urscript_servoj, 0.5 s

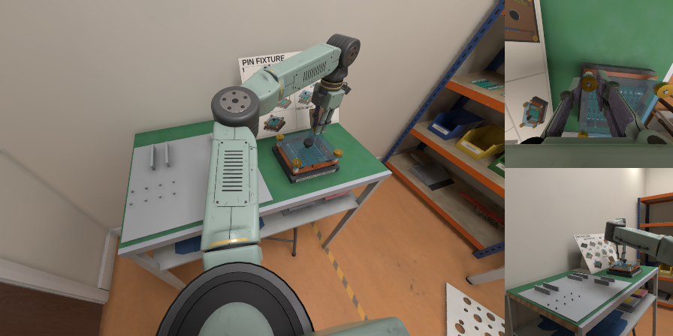R joints 2 104 88 63 78 98 11, 749 -360 92, 0 0 -100, -98 -22 0, 26. Torso joints 556. Base. Camera 233 -15 503, 66 -13 -74, -19 -98 0
servoj([0.0387, 1.8149, 1.5410, 1.0968, 1.3655, 1.7055, 0.1982])
rq_move(201)
set_torso([0.556])
set_base([0.000, 0.000, 0.0000])

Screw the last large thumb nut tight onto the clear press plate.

servoj([0.0415, 1.7860, 1.4951, 1.0942, 1.4106, 1.7347, 1.3572])
rq_move(210)
